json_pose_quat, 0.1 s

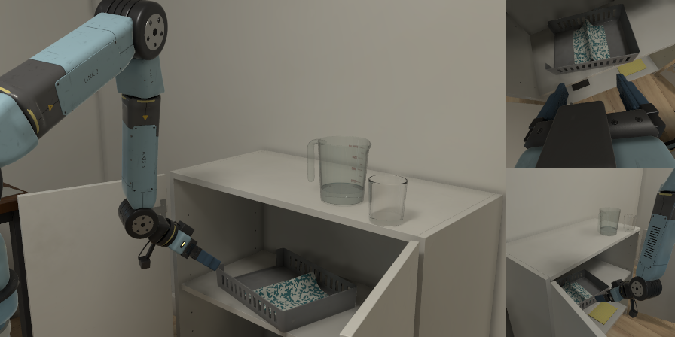R 353 -657 632, -17 -75 -64, -98 22 0, 94. Camera -685 247 1205, 67 -70 -24, -73 -69 -1
{"arm": {"position": [0.353, -0.657, 0.632], "rotation": [0.330, 0.566, -0.707, 0.266], "gripper": 0.094}}

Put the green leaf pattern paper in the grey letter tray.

{"done": true}
